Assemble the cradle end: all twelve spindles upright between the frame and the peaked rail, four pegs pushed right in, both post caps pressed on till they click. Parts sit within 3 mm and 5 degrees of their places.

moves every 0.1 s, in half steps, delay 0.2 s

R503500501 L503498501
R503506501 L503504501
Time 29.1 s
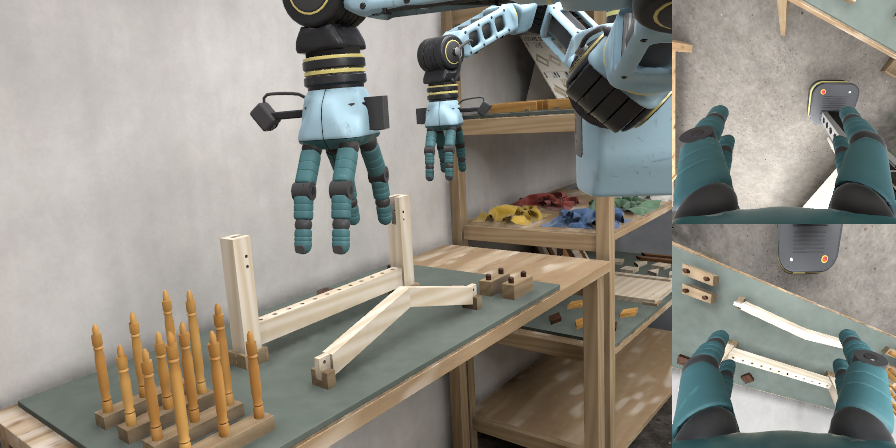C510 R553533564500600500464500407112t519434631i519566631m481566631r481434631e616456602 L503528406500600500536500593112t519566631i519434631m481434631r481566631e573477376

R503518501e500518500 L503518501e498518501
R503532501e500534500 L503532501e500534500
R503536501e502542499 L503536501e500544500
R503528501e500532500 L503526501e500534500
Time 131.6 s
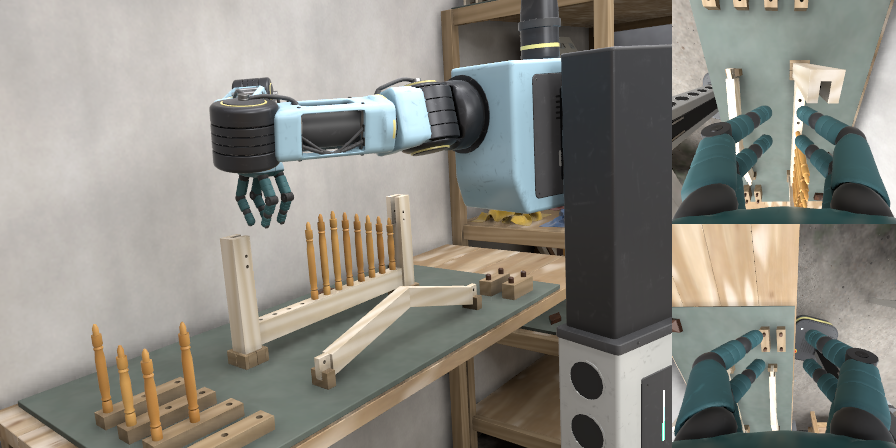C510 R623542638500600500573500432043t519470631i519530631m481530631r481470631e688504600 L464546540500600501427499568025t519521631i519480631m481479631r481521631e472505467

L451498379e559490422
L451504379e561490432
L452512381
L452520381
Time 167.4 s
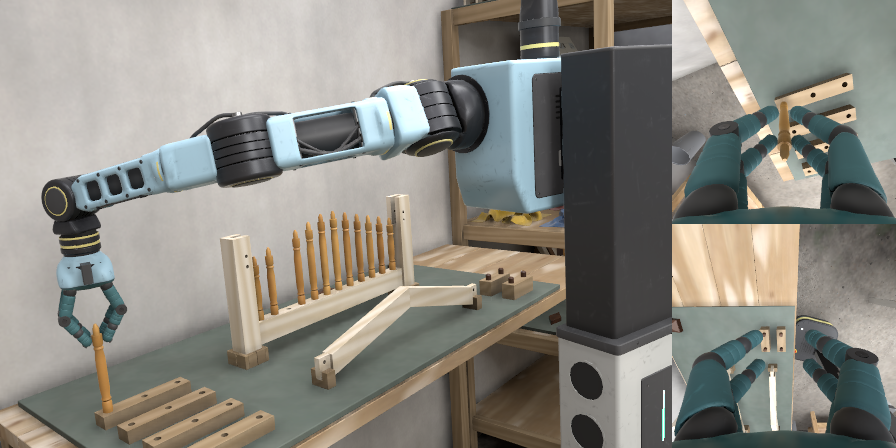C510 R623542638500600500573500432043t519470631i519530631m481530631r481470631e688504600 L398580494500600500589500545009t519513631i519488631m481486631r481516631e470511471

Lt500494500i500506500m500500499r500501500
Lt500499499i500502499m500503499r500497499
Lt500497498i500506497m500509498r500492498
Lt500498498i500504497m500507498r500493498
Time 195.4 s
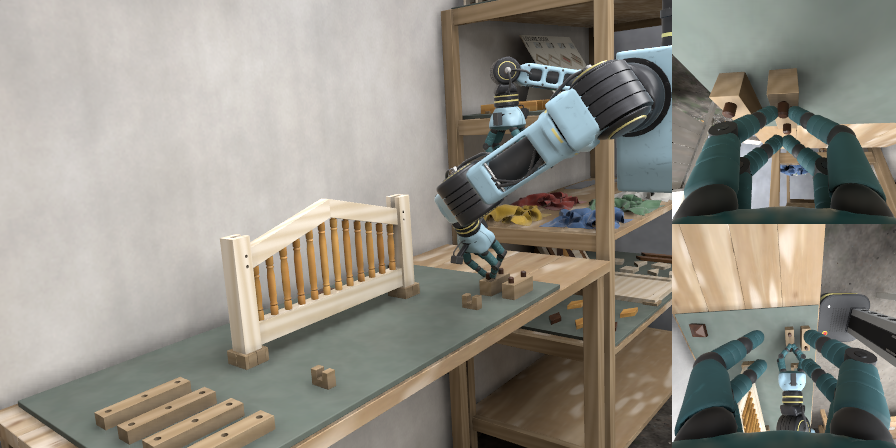C510 R607541654501600499569498428040t518472631i519528631m481528631r481472630e680503641 L587601624543582538433500575009t519511631i519486631m481492631r481505631e558540528

L499484498
L501478497
L501460497m500508497r500492497
L498442494m500508496r500492496
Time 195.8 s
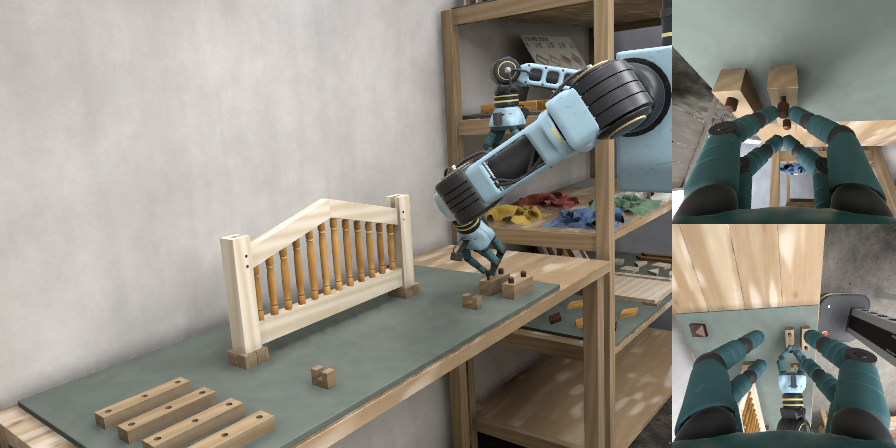C510 R607541654501600499569498428040t518472631i519528631m481528631r481472630e680503641 L587599624543582538433500575009t519511630i519487631m481492631r481505631e558540528

L488434485500504506500i500509496
L473436471500508513500t500494498i500510496m500509496r500491495
L451454452499516522500t500493498i500511496m500510496r500490495
L432474435500520530500t500492497i500512495m500512494r500489494
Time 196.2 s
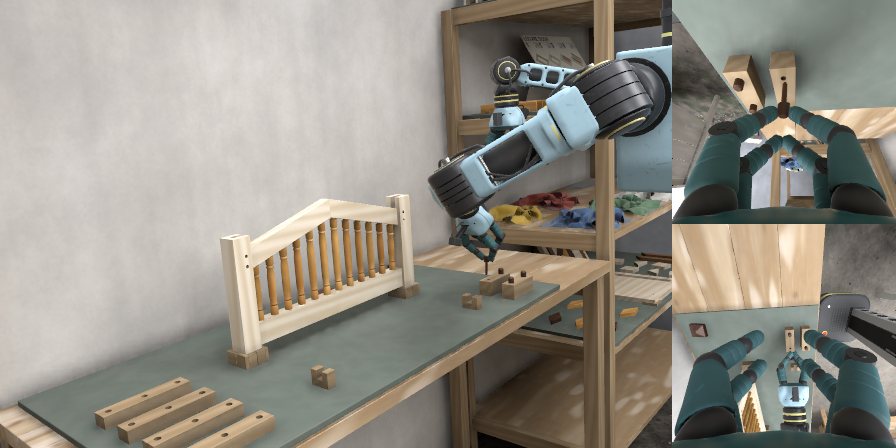C510 R607541654501600499569498428040t518472631i519528631m481528631r481472630e680503641 L585589623541583538434498575008t519511630i519487631m481493630r481504631e554536526

L423486425499524534500
L419492420500526536500
L419492420500526536500
L419492420500526536500
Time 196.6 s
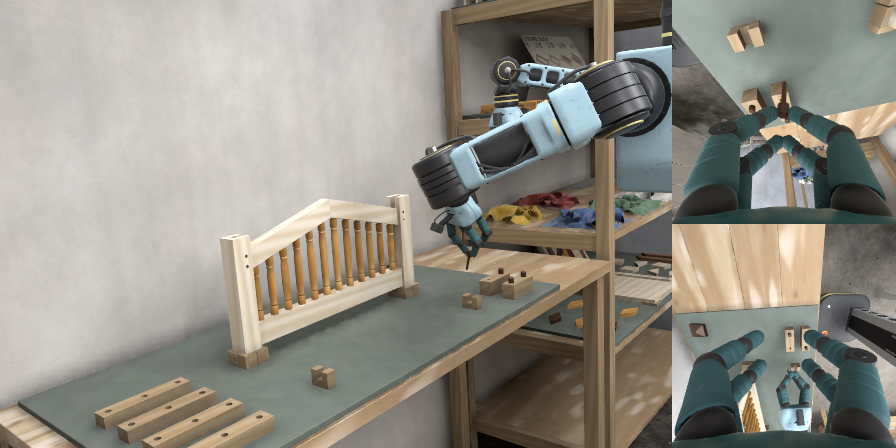C510 R607541654501600499569498428040t518472631i519528631m481528631r481472630e680503641 L573584612529589534445486582008t519511630i519487631m481493630r481504630e546531518

L419492420498526537500
L419492420498524537500
L419492420498524537500
L416492419498526537500
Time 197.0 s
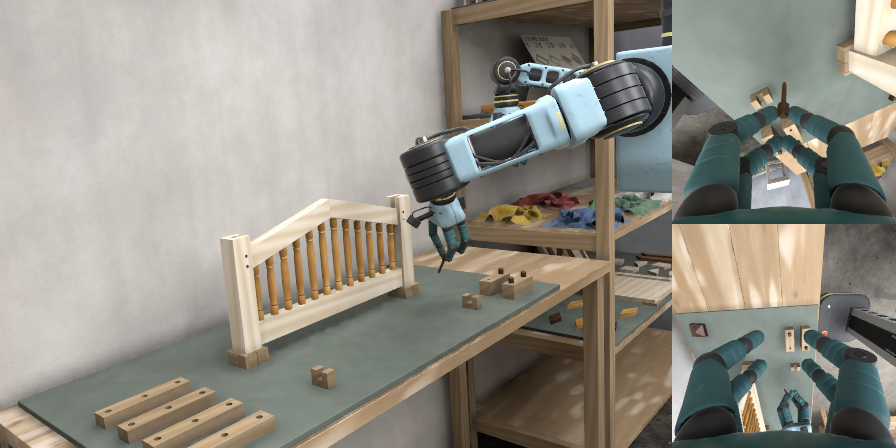C510 R607541654501600499569498428040t518472631i519528631m481528631r481472630e680503641 L558583598513594531463475590008t519511630i519487631m481493630r481504630e540526506

L418492419498526537500
L419494420498526537500
L420494422500524536500
L420492422500524536500
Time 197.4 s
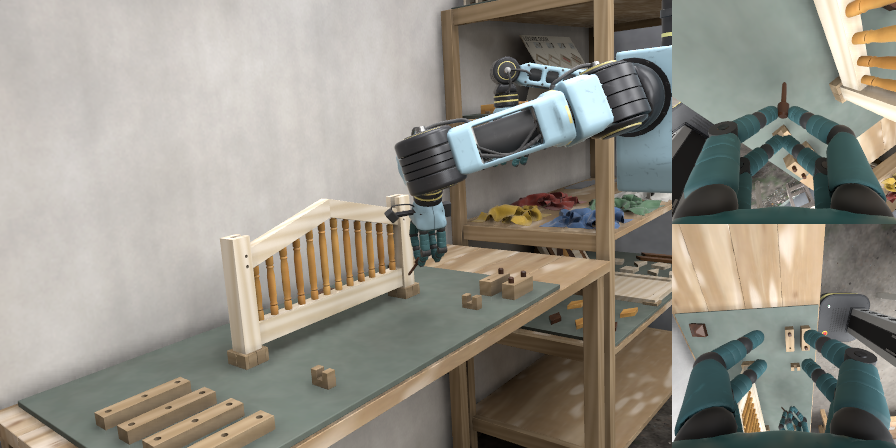C510 R607541654501600499569498428040t518472631i519528631m481528631r481472630e680503640 L543581583496595530484470594008t519511630i519487631m481493630r481504630e537522492

L419492420501524538500
L420492422501524538500
L418492425498524537500
L417490427498524537500
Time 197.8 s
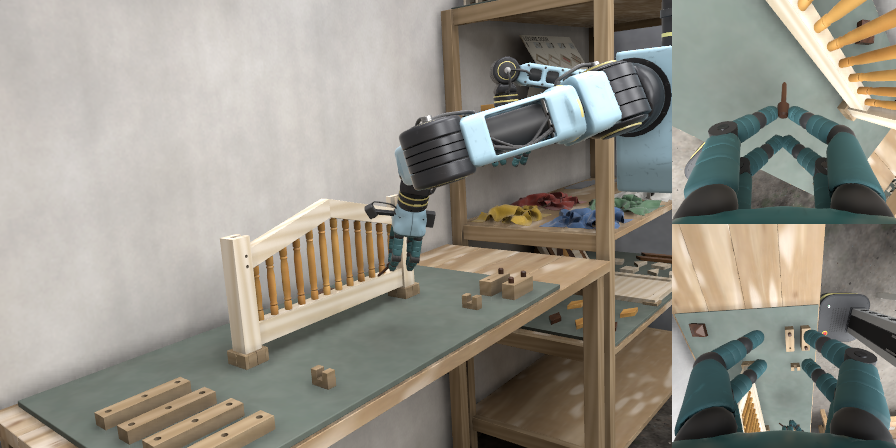C510 R607541654501600499569498428040t518472631i519528631m481528631r481472630e680503640 L527580569479592533506468594008t519511630i519487631m481493630r481504630e538518477

L413490429500524536500
L411488429501524538500
L410488432501524538500
L408486433501524538500
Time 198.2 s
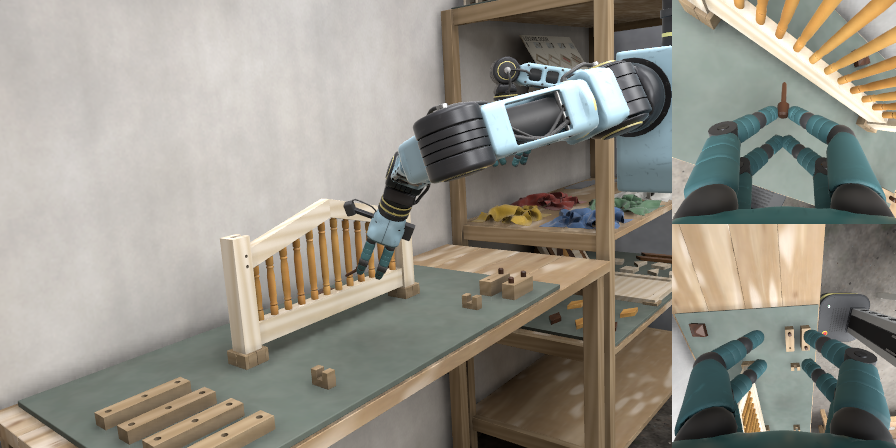C510 R607541654501600499569498428040t518472631i519528631m481528631r481472630e680503640 L511578556464586537528472592008t519511630i519487631m481493630r481504630e541514463

L409486435500524536500
L409486435500524536500
L407486435501524538500
L407486435501524538500
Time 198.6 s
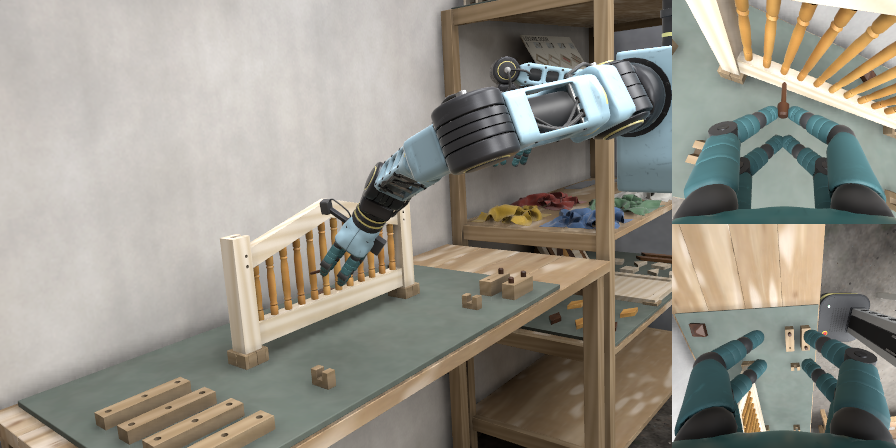C510 R607541654501600499569498428040t518472631i519528631m481528631r481472630e680503640 L493576544452576544547480586008t519511630i519487631m481493630r481504630e546510453

L409488435503522537500
L413488440502522535500
L427490462501516527500
L444492486500510517500
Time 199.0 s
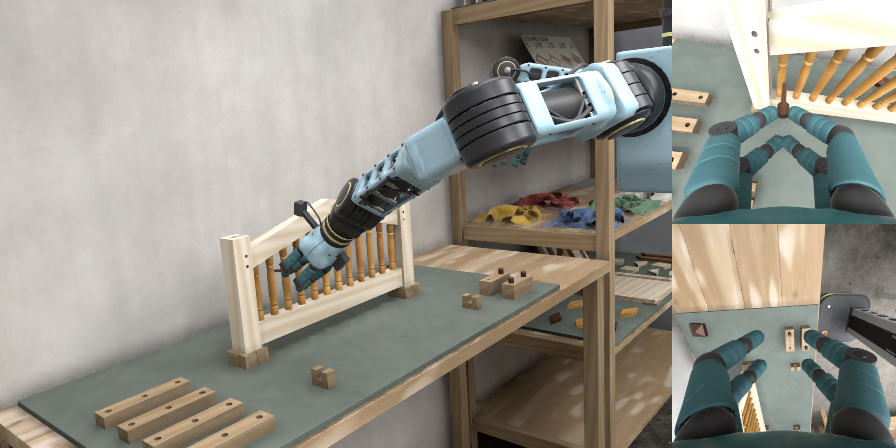C510 R607541654501600499569498428040t518472631i519528631m481528631r481472630e680503640 L476574533443563552563493577008t519511630i519487631m481493630r481504630e550507448

L468494501501504508500
hold
L498496501
hold
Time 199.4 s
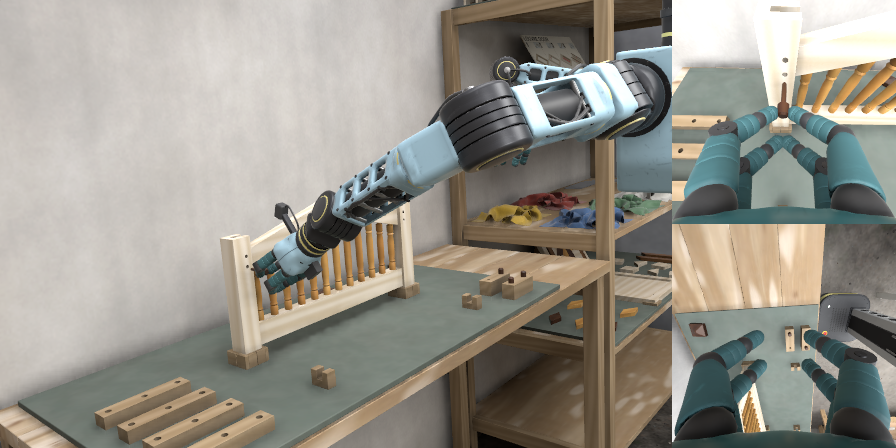C510 R607541654501600499569498428040t518472631i519528631m481528631r481472630e680503640 L466573530440557556568499573008t519511630i519487631m481493630r481504630e549508449

hold
L503496508500496500500
L500494513500494500500
L496492514
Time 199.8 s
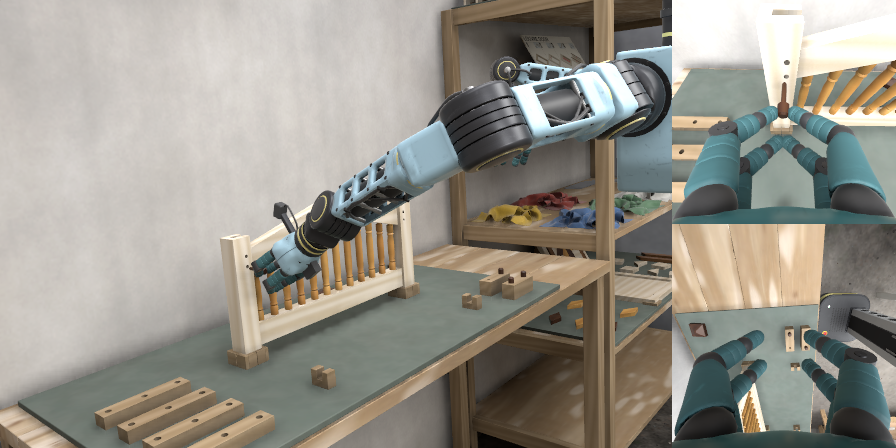C510 R607541654501600499569498428040t518472631i519528631m481528631r481472630e680503640 L466572530440557556568499573008t519511630i519487631m481493630r481504630e549509450

L495494510
L494496508
L493498509
L494498508
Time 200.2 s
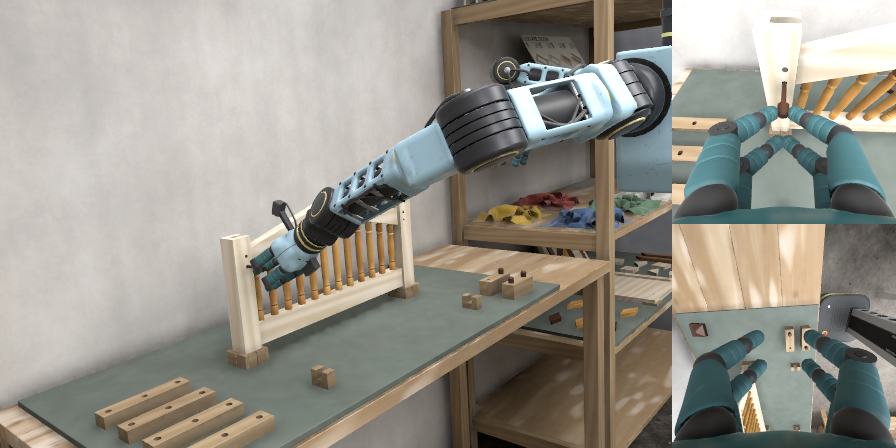C510 R607541654501600499569498428040t518472631i519528631m481528631r481472630e680503640 L465572532439557555566499575008t519511630i519487631m481493630r481504630e548509451

hold
L503496501
hold
hold
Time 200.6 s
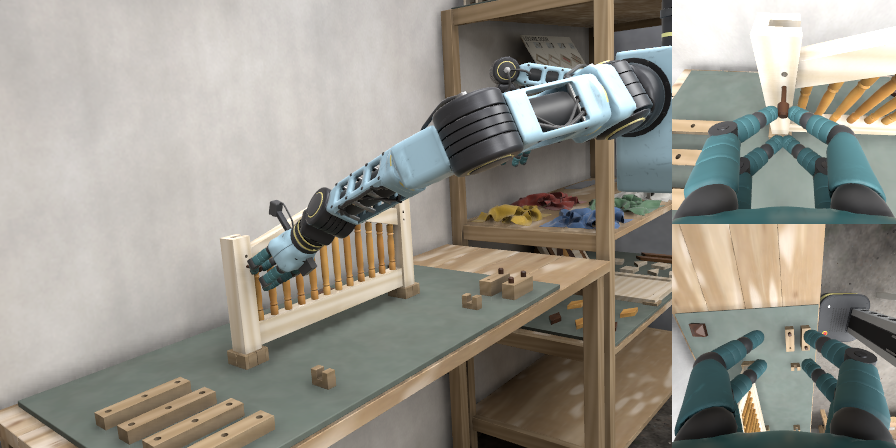C510 R607541654501600499569498428040t518472631i519528631m481528631r481472630e680503640 L464572533439557555566499575008t519511630i519487631m481493630r481504630e547510452

hold
hold
L504498501
hold
L504498501
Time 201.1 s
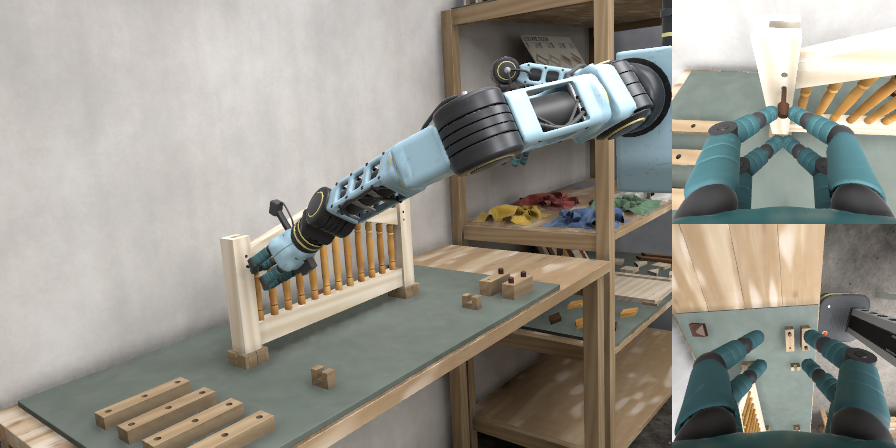C510 R607541654501600499569498428040t518472631i519528631m481528631r481472630e680503640 L464572533439557555566499575008t519511630i519487631m481493630r481504630e547510452

L504498501
hold
hold
hold
L499498503
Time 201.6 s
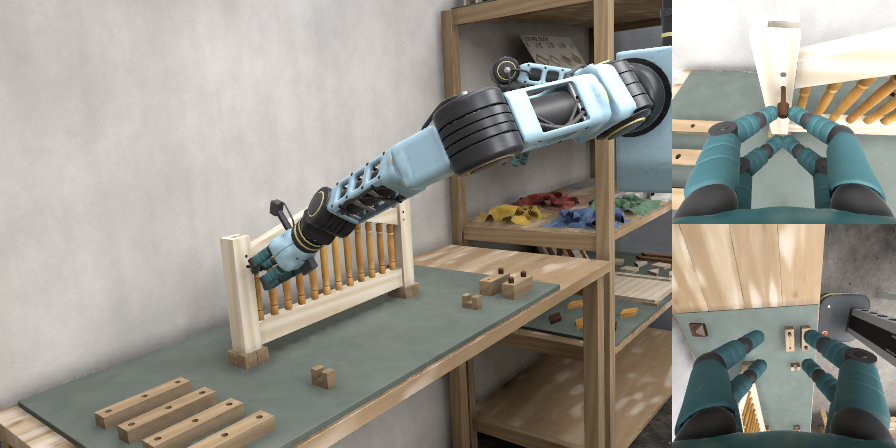C510 R607541654501600499569498428040t518472631i519528631m481528631r481472630e680503640 L464572533439557555566499575008t519511630i519487631m481493630r481504630e547510452

L496498506
L493498509
L491498512
L488498513
L486498515e486502522
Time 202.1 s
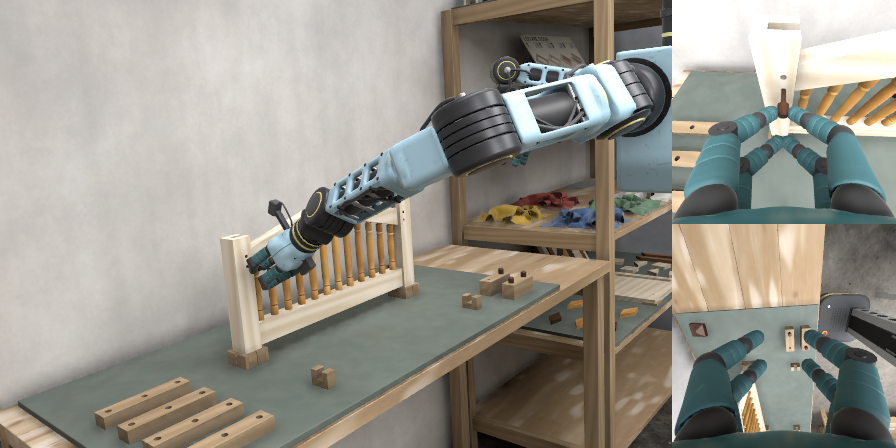C510 R607541654501600499569498428040t518472631i519528631m481528631r481472630e680503640 L463572534439557555566499575008t519511630i519487631m481493630r481504630e546511453

L486498515
L486496515
L494498508
L501496502
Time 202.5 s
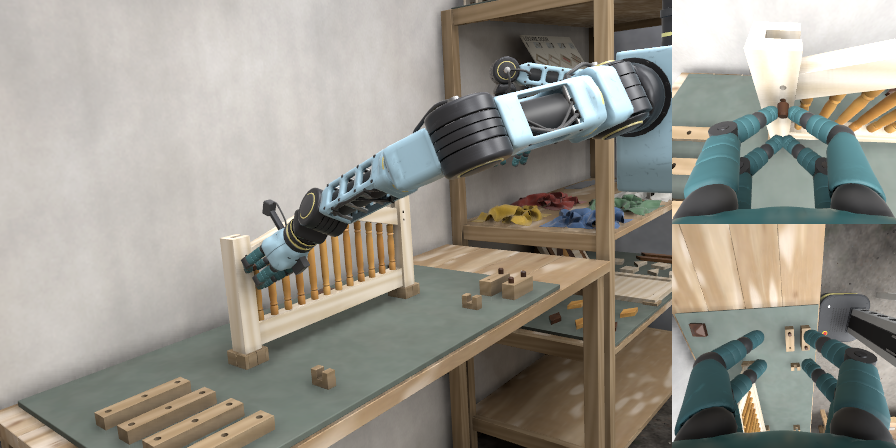C510 R607541654501600499569498428040t518472631i519528631m481528631r481472630e680503640 L460572537439557555566499575008t519511630i519487631m481493630r481504630e544511457

L506498498
hold
L504498499
hold
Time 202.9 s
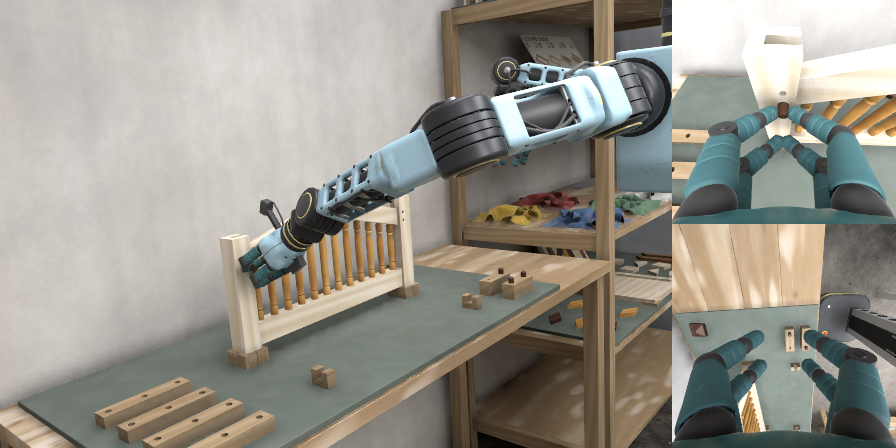C510 R607541654501600499569498428040t518472631i519528631m481528631r481472630e680503640 L459572538439557555566499575008t519511630i519487631m481493630r481504630e544511458

hold
Lt500496499i500507498m500506498r500494498
Lt500499500i500499500m500499500r500499500
Lt500502500i500498500m500498500r500502500
Lt500504500i500496500m500496500r500504500
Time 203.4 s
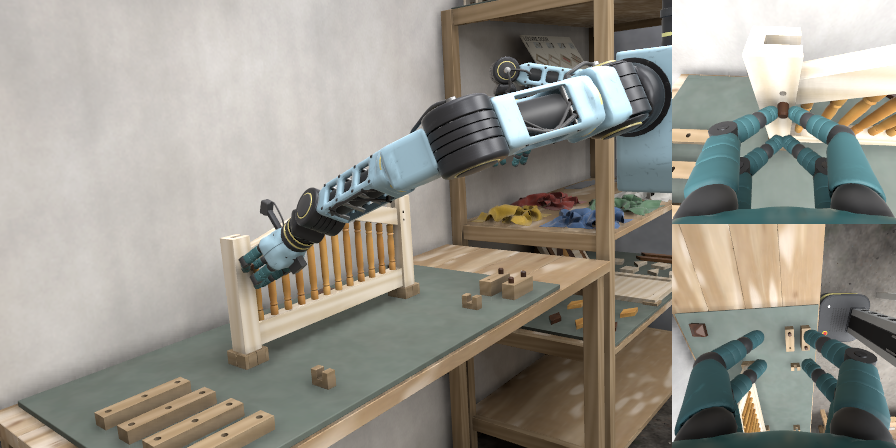C510 R607541654501600499569498428040t518472631i519528631m481528631r481472630e680503640 L459572538439557555566499575009t519511631i519487631m481493631r481505631e544511457

Lt500509500i500492500m500490500r500513500
Li500491500r500513500
Lt500504500i500491500m500492500
Li500493500
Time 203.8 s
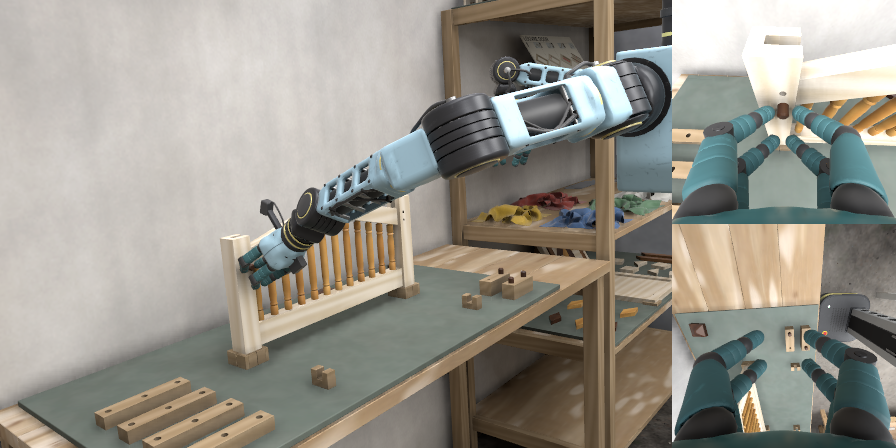C510 R607541654501600499569498428040t518472631i519528631m481528631r481472630e680503640 L459572538439557555566499575021t519518631i519481631m481486631r481513631e544511458

L515498488i500499500
L536498468i500505500r500501500
L565500467500496494500
L588504486498490484500
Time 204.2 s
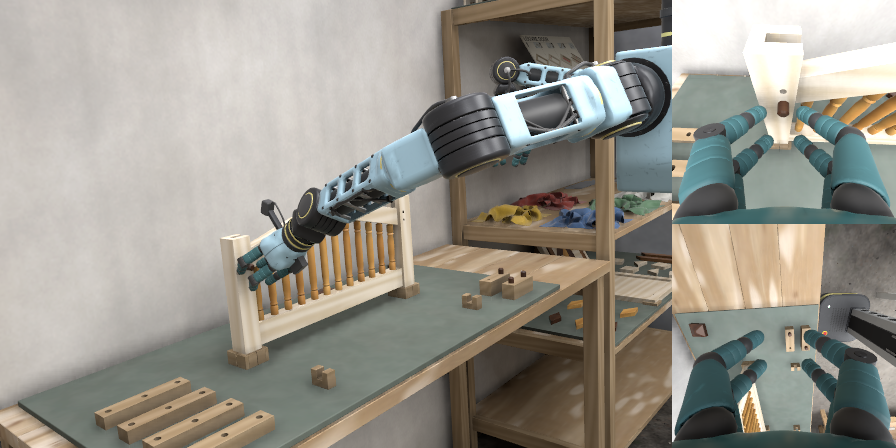C510 R607541654502600499569498428040t518472631i519528631m481528631r481472630e680503640 L460572537439557554566499575029t519520631i519475631m481480631r481519631e544511457

L602506519500484475500
L604510544499480468500
L603512559500478464500
L605514563499478462500
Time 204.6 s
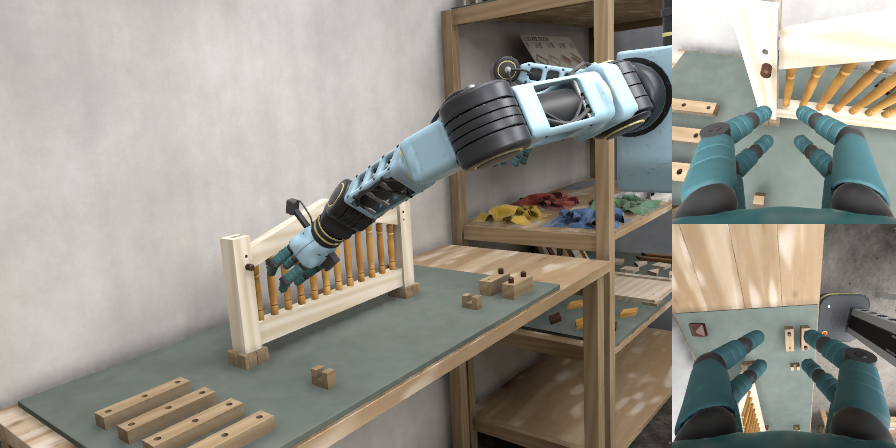C510 R607540653501600499569498428040t518472631i519528631m481528631r481472630e680503640 L475573535441563550560493580024t519520631i519480631m481480631r481520631e549508450

L604512561499478462500
L604510561499478462500
L603510563499478462500
L602510566499478462500e471518557
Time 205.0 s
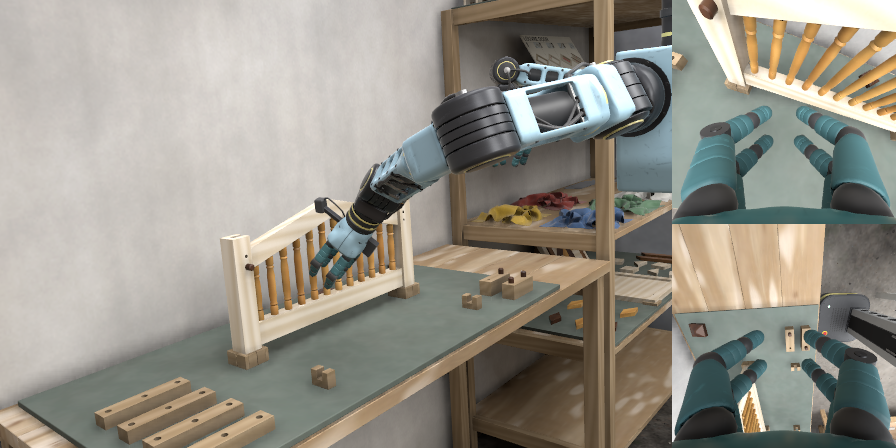C510 R607541654502600499569498428040t518472631i519528631m481528631r481472630e680503640 L494576546451576542545481587024t519520631i519480631m481480631r481520631e546510453

L601512568499478462500e470518566
L599512569499478462500
L598510574500476464500
L597508576500476464500
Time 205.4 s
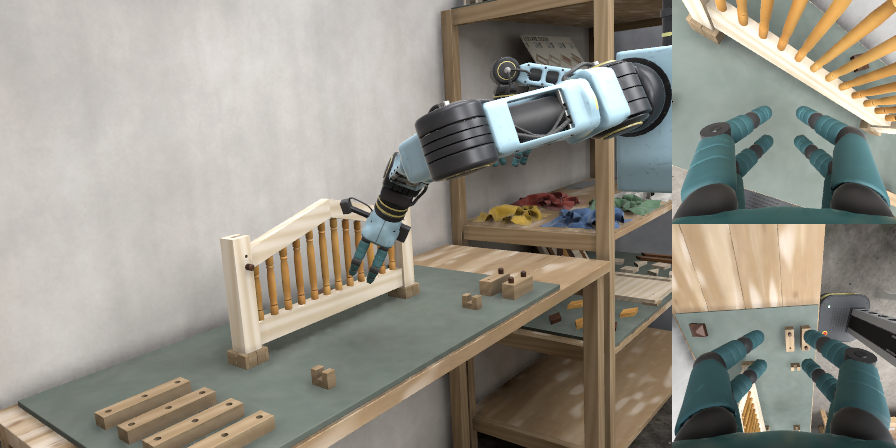C510 R607541654501600499569498428040t518472631i519528631m481528631r481472630e680503640 L512578558464586536526472592024t519520631i519480631m481480631r481520631e542513462

L596510579498478465500
L593510582498478465500
L593508584500478464500
L593508584501476466500
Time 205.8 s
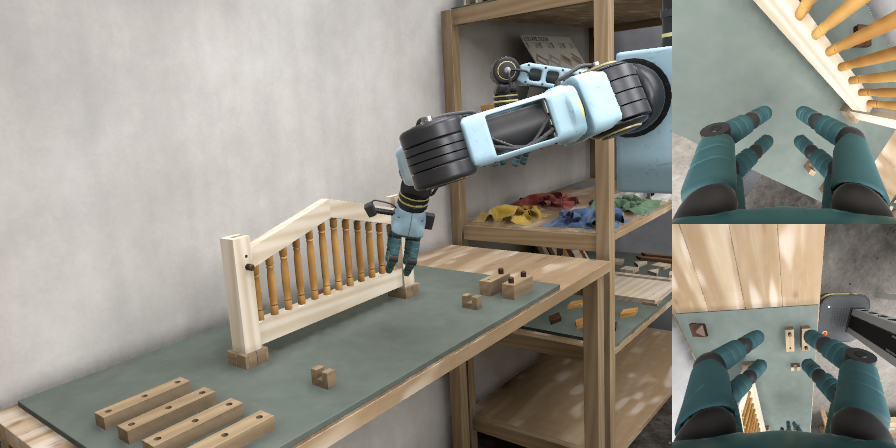C510 R607541654501600499569498428040t518472631i519528631m481528631r481472630e680503640 L529580572479593532506469595024t519520631i519480631m481480631r481520631e538518477

L591508584501476466500e507522593
L591508583501478466500
L591508583501478466500
L591508583501478466500
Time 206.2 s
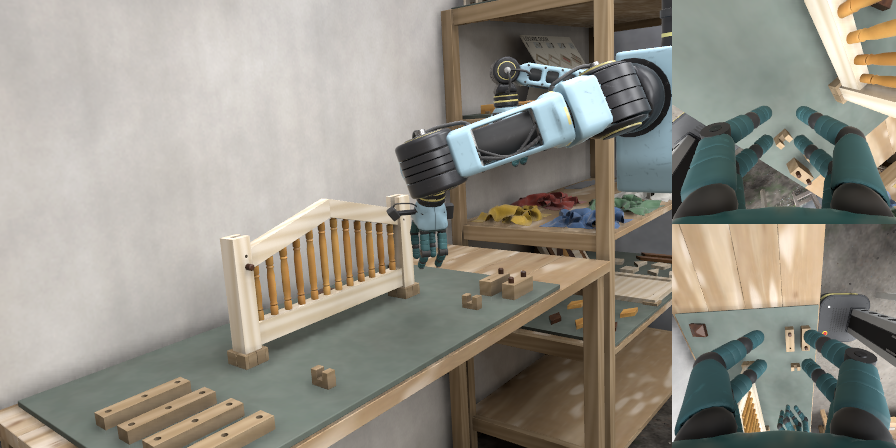C510 R607541654501600499569498428040t518472631i519528631m481528631r481472630e680503640 L546582588496596529484471594024t519520631i519480631m481480631r481520631e537523494

L591508583503476465500
L591508583503476465500
L591510583503476465500
L591510583501476466500
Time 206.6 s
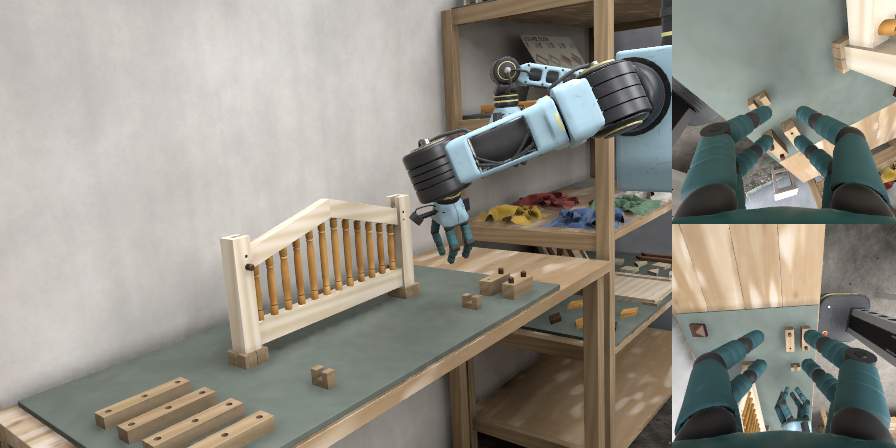C510 R607541654501600499569498428040t518472631i519528631m481528631r481472630e680503641 L563584603512595529465476591024t519520631i519480631m481480631r481520631e542527510

L591510583501476466500
L588510581503476465500
L588510581503476467500
L587512579503476467500
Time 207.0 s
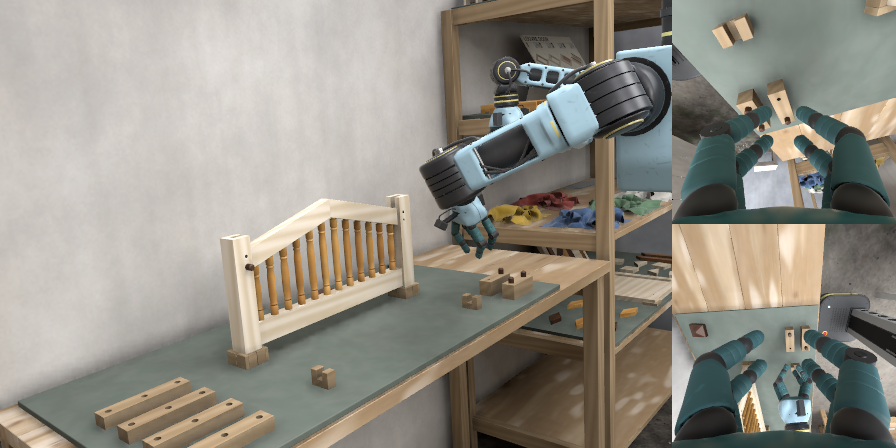C510 R607541654501600499569498428040t518472631i519528631m481528631r481472630e680503641 L580586619528591532447487584024t519520631i519480631m481480631r481520631e550532524

L575524567503480471500
L550546546502486480500
L528562524503492490500
L509566507
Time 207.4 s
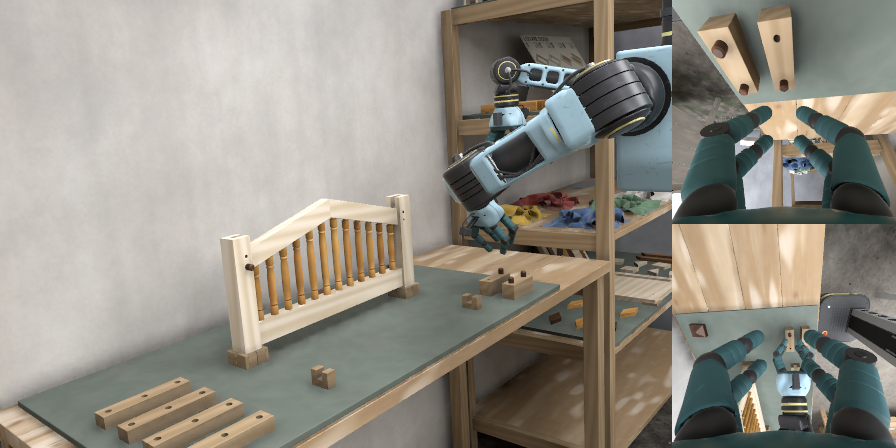C510 R608541654501600499569498428040t518472631i519528631m481528631r481472630e680503641 L595590633542583536435499576024t519520631i519480631m481480631r481520631e562536536

L499552498
L496530495
hold
hold
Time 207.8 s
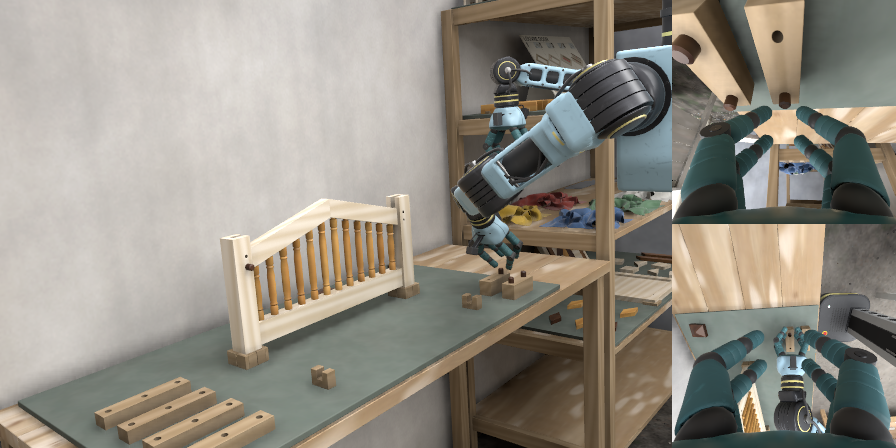C510 R607541654501600499569498428040t518472631i519528631m481528631r481472630e680503640 L598600635543582538434500575024t519520631i519480631m481480631r481520631e570539539

hold
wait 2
L497498497
L496498495
hold
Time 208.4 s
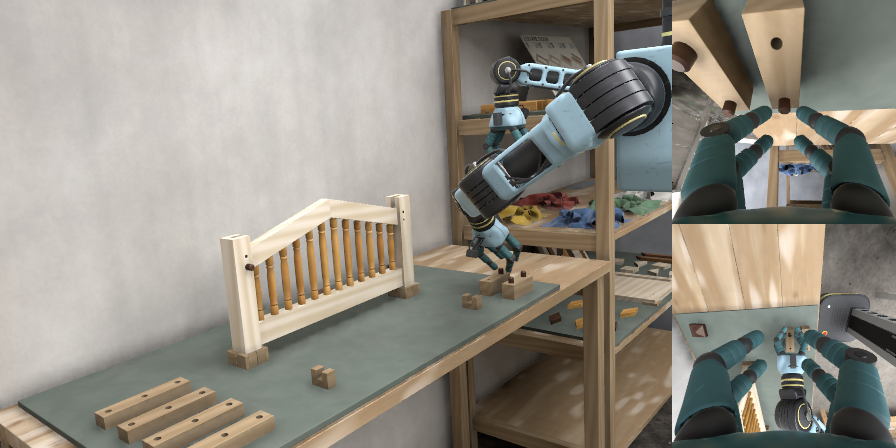C510 R608541654501600499569498428040t518472631i519528631m481528631r481472630e680503641 L598601635543582538433500575024t519520631i519480631m481480631r481520631e570540539

hold
hold
L499500496t500496500i500504500m500504500r500496500
L498502494t500495500
Lt500495500i500505500m500504500r500496500
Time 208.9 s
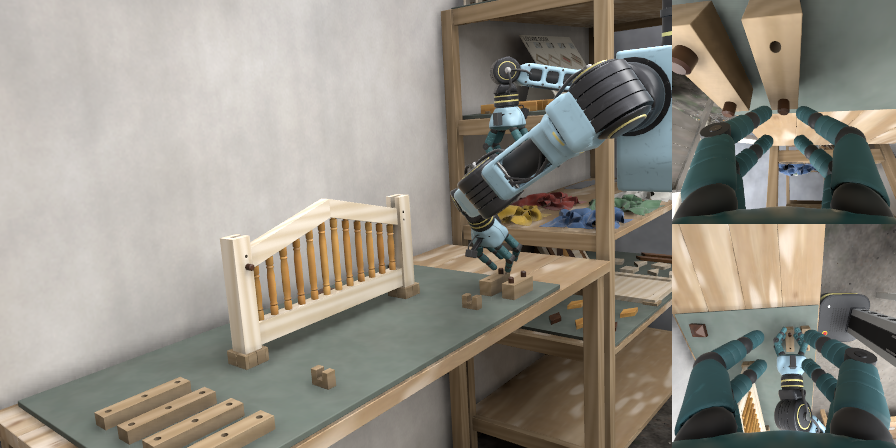C510 R607541654501600499569498428040t518472631i519528631m481528631r481472630e680503641 L597601635542582538433500575024t519520631i519480631m481480631r481520631e570540539

L500502494t500495500i500505500m500504500r500496500
L501500496t500495500i500504500m500504500r500496500
Lt500495500i500505500m500504500r500496500
Lt500501500i500499500m500504500r500496500
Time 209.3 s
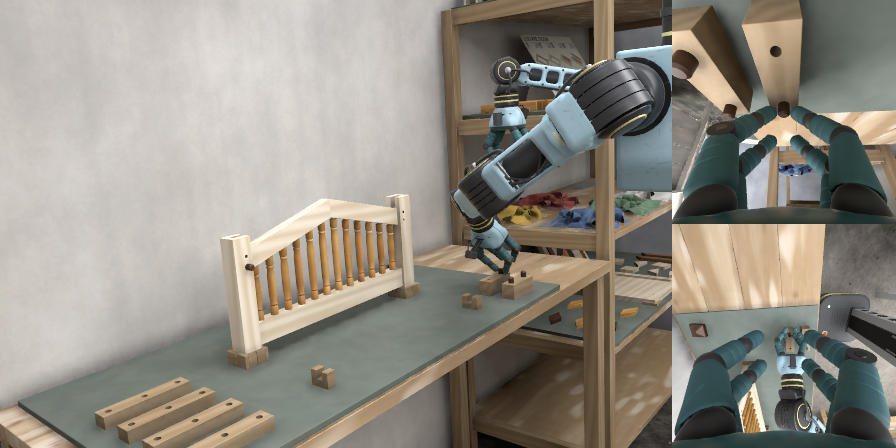C510 R607541654501600499569498428040t518472631i519528631m481528631r481472630e680503641 L597602635542582538433500575012t519513631i519486631m481485631r481515631e570540539

Lt500501500m500504500r500496500
Li500500499m500504500r500496500
Lm500504500r500496500
Lm500504500r500496500
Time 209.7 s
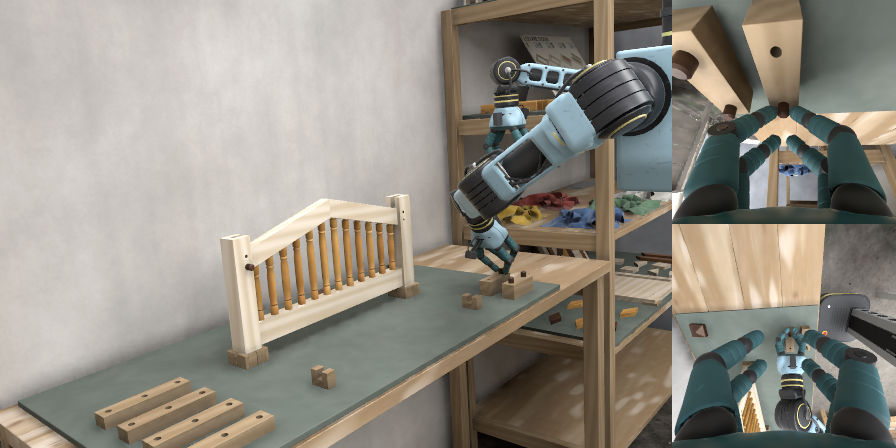C510 R607541654501600499569498428040t518472631i519528631m481528631r481472630e680503641 L597602635542582538433500575012t519513631i519485631m481490631r481510631e570540539

Lm500504500r500496500
Lt500496499i500504499m500503499r500497499
Lt500493497i500509497m500508496r500492496
Lt500490496i500513495m500512493r500488493
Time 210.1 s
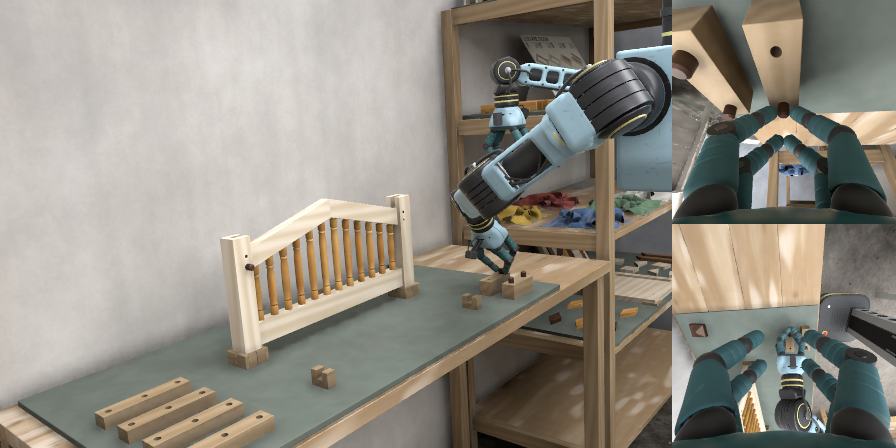C510 R608541654501600499569498428040t518472631i519528631m481528631r481472630e680503641 L597602635542582538433500575012t519513631i519485631m481493631r481507631e570540539

L501496496i500513495
Lt500492497
L501494496m500511495r500489495
L501492497
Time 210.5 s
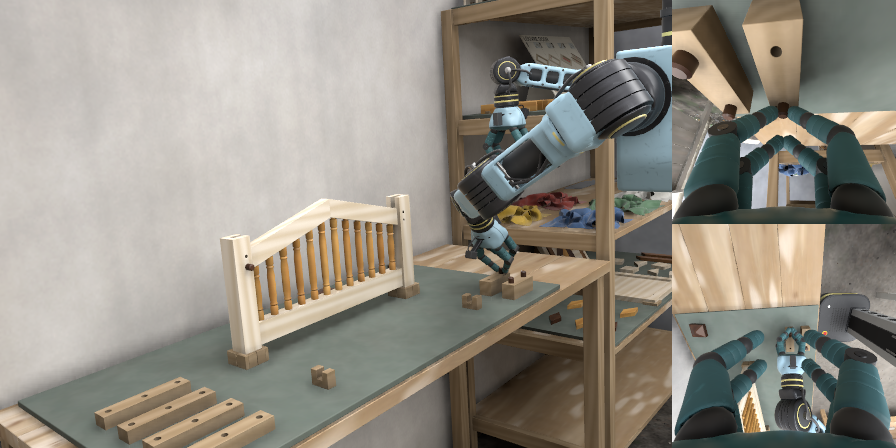C510 R607541654501600499569498428040t518472631i519528631m481528631r481472630e680503641 L597602635542582538433500575008t519511630i519487631m481494630r481505630e570540539

L501492497
L501490497
L499488496
L499484496
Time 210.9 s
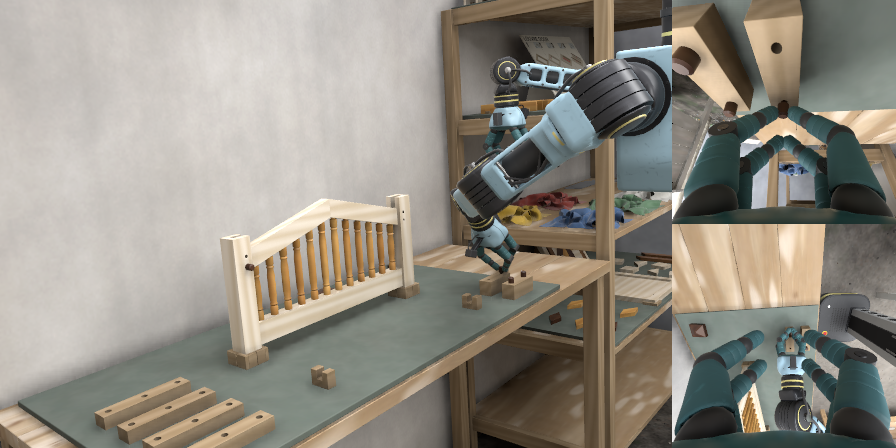C510 R607541654501600499569498428040t518472631i519528631m481528631r481472630e680503641 L597601635542582538433500575008t519511630i519487630m481494630r481506630e569540538

L499476496
L501458496
L498442494
L486434484499504504500
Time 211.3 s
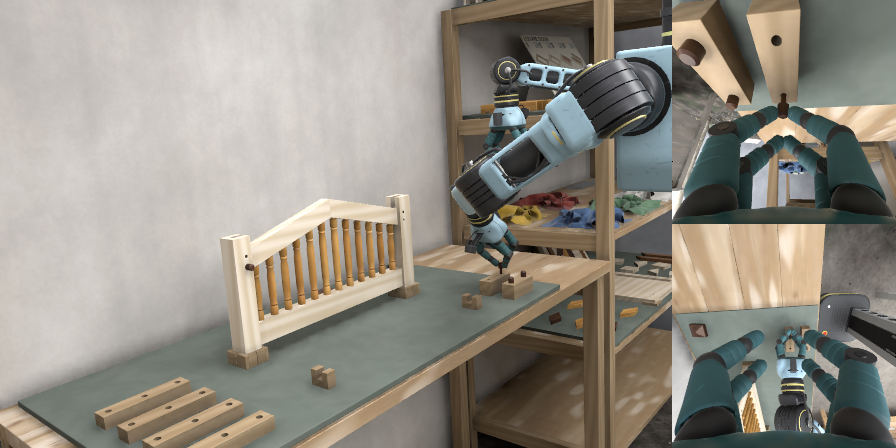C510 R608541654501600499569498428040t518472631i519528631m481528631r481472630e680503641 L597597635542582539433499574008t519511630i519487630m481494630r481505630e568539538

L470438468500508511500
L444456443499516522500
L424474423500520530500
L410486413499524534500
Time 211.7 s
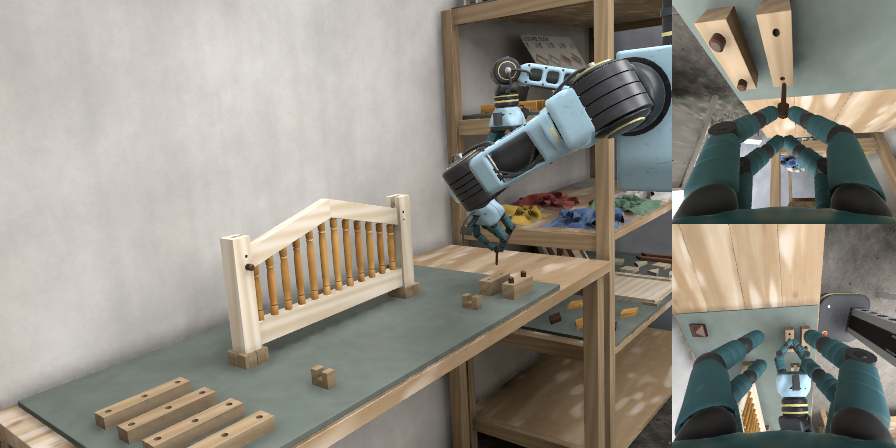C510 R608541654501600499569498428040t518472631i519528631m481528631r481472630e680503641 L593586632539584537435496576008t519511630i519487630m481494630r481505630e562536536

L407490410499526534500
L407492410499526534500
L406490408498526537500
L408492407498526537500
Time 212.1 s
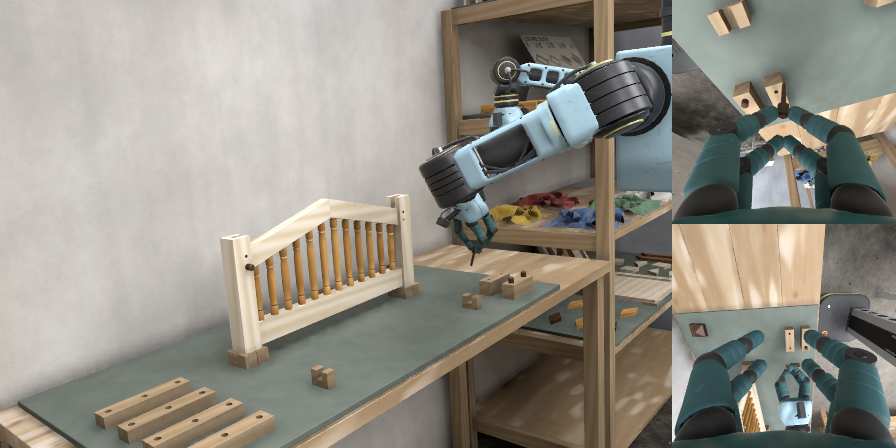C510 R607541654501600499569498428040t518472631i519528631m481528631r481472630e680503641 L577584617526591533449484585008t519511630i519487630m481494630r481505630e550532524

L408492407498526537500
L407492410498526537500
L407492410497524535500
L409494409498524537500
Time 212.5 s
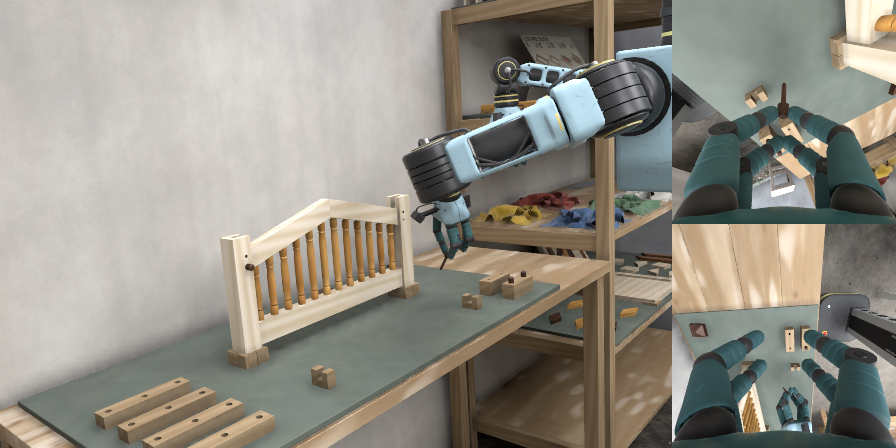C510 R607541654501600499569498428040t518472631i519528631m481528631r481472630e680503641 L560582600509595531468474591008t519511630i519487630m481494630r481505630e542527510

L408492407500524536500
L408492407500526536500
L407492410498526537500
L407492410498524537500
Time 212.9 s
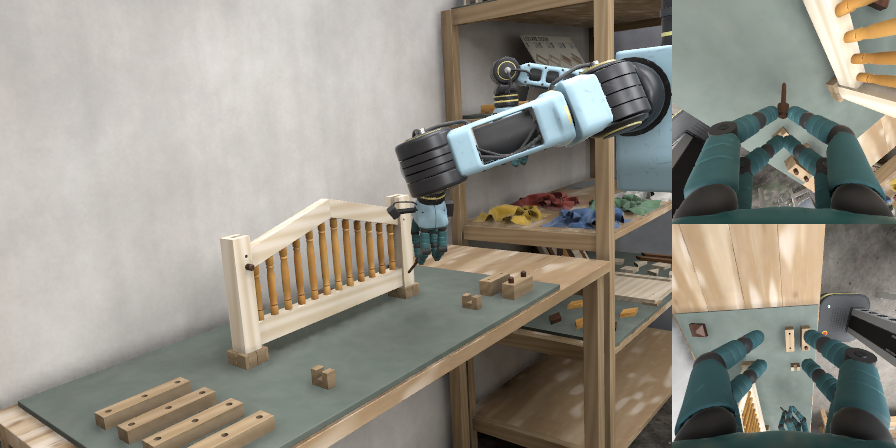C510 R607541654501600499569498428040t518472631i519528631m481528631r481472630e680503641 L542581584492595531489468594008t519511630i519487630m481494630r481505630e537522493

L407492412498524537500
L408490414500524536500
L407488416500524536500
L406484421500524536500
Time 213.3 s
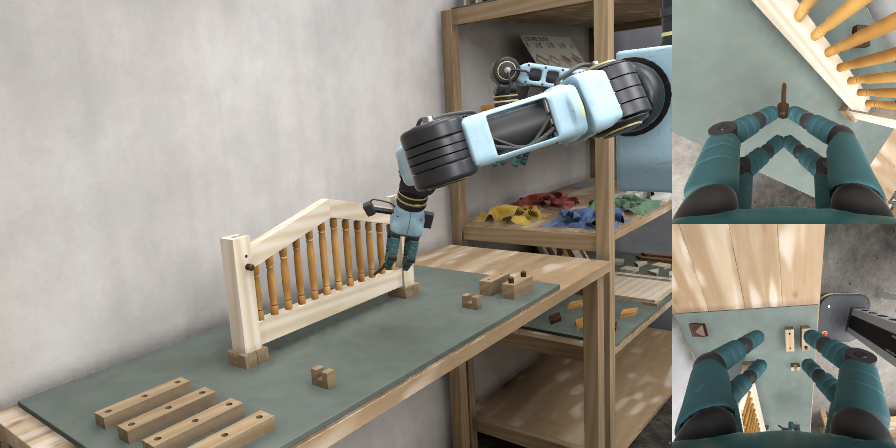C510 R607541654501600499569498428040t518472631i519528631m481528631r481472630e680503640 L525579568476591533511469594008t519511630i519487630m481494630r481505630e538518476

L406482425499524539500
L407478429499524539500
L408478431501524538500
L406476433501524538500
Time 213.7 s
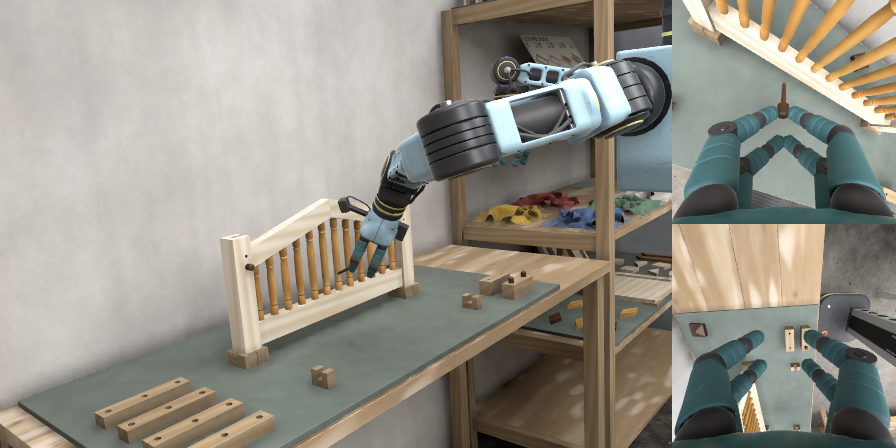C510 R607541654501600499569498428040t518472631i519528631m481528631r481472630e680503640 L507576554461584538532474591008t519511630i519487630m481494630r481505630e542513461

L405476434501524538500
L405474434501524538500
L406476433501524538500
L407476435503524537500t500493498i500513494
